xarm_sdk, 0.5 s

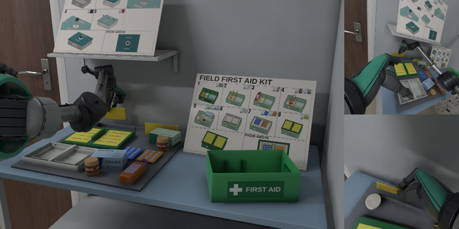R 794 -205 92, 11 23 -97, 97 -25 5, 0, tips 14 38 124, 23 49 125, 6 52 125, -10 40 61, -21 40 55. L 439 35 289, -10 -83 -55, -98 17 -7, 96, tips 15 12 123, 21 -106 124, 4 -106 125, -13 -107 122, -28 -104 102. Base. Camera -598 -711 507, 94 16 -29, 16 -99 -1
right.set_servo_cartesian([794.4, -205.3, 92.1, 177.3, -14.5, 76.0])
right.set_gripper_position(0)
right.move_thumb(14.0, 38.3, 124.4)
right.move_index(23.4, 49.3, 125.3)
right.move_middle(5.6, 52.1, 125.0)
right.move_ring(-9.9, 40.3, 60.6)
right.move_little(-21.3, 39.6, 54.7)
left.set_servo_cartesian([438.9, 35.0, 289.1, -172.8, -56.4, -105.8])
left.set_gripper_position(850)
left.move_thumb(15.0, 12.0, 123.1)
left.move_index(21.1, -105.6, 124.2)
left.move_middle(4.0, -106.2, 125.3)
left.move_ring(-12.6, -106.9, 121.5)
left.move_little(-28.1, -104.4, 102.2)
base.move(0.0, 0.0, 0.0)

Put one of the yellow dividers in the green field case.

right.set_servo_cartesian([726.6, -287.1, 114.6, 166.7, -15.1, 68.4])
right.move_thumb(18.3, 62.0, 115.4)
right.move_index(21.3, 42.0, 121.5)
right.move_middle(5.1, 42.4, 120.0)
right.move_ring(-9.8, 42.0, 56.2)
right.move_little(-21.6, 41.5, 51.0)
left.set_servo_cartesian([438.8, 34.0, 289.1, -172.8, -56.3, -105.8])
